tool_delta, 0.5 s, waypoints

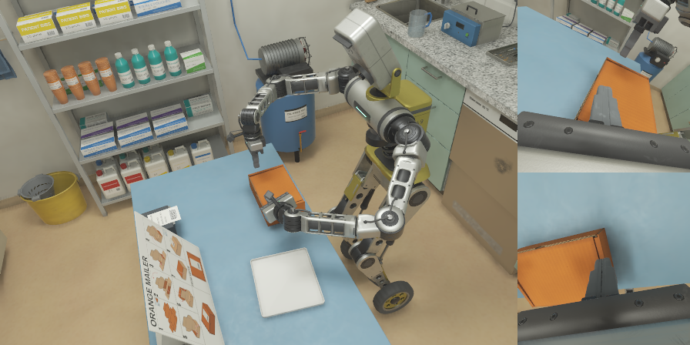R -132 1056 1241, 0 99 -15, -29 14 95, 0. L -89 1048 1045, -40 32 86, 87 -16 47, 0. Base. Camera 1165, -8 66 75, 99 11 0

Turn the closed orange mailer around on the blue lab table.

R509490496494499499505 L495528482537468429501 B500500500
